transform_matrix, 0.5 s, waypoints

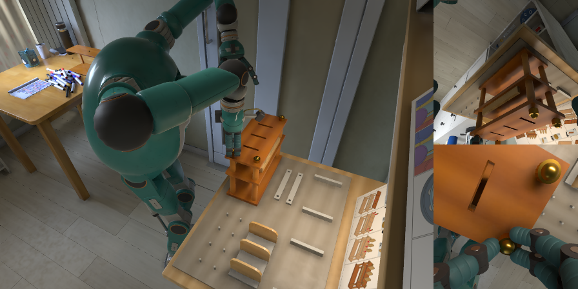R 317 -266 207, -1 1 -100, 6 -100 -1, 8, tips 0 -14 145, 12 12 146, -12 11 146. L 328 34 249, 12 -48 -87, 98 20 3, 126, tips 0 75 145, 12 -74 147, -12 -74 147. Base. Camera 323 -867 753, -6 75 -66, 100 4 -5
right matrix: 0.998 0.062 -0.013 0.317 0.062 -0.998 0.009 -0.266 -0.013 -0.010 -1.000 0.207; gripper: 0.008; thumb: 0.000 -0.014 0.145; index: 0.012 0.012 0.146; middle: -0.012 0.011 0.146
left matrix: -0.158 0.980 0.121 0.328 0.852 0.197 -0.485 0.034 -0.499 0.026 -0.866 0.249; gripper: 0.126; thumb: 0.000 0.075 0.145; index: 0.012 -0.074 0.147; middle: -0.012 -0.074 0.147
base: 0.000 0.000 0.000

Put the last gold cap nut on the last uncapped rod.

right matrix: 0.417 -0.909 -0.008 0.318 -0.909 -0.417 0.030 -0.269 -0.031 -0.005 -1.000 0.207; gripper: 0.000; thumb: 0.000 -0.003 0.141; index: 0.012 0.005 0.143; middle: -0.012 0.005 0.143
left matrix: -0.157 0.980 0.120 0.328 0.853 0.196 -0.484 0.034 -0.498 0.027 -0.867 0.250
